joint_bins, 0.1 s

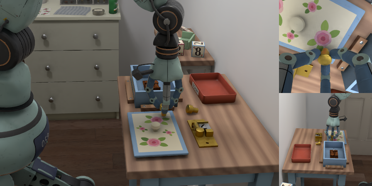R joints 8 11 115 2 43 -101, 402 -56 51, 1 -1 -100, -4 100 -1, 20, tips 0 -19 146, 15 8 145, -15 9 146. Torso joints 149. Base. Camera 346 -911 541, -1 88 -47, 100 3 2

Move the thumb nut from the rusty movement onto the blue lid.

128 128 128 128 128 128 8 128 128 128 128 128 128 128 128 128 128 128 128 128
